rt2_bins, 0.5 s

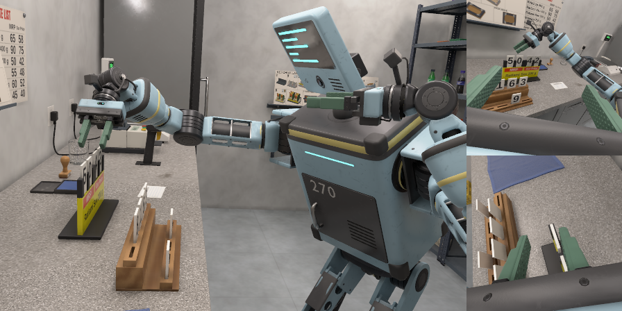R 709 -275 229, 45 61 -66, 80 -59 0, 40. L 381 150 381, 40 -91 -7, -91 -41 5, 110. Base. Camera 1037 735 439, -59 -78 -21, -81 59 7

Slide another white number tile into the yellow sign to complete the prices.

0 52 92 153 130 127 71 161 128 128 128 128 128 128 0 128 128 128
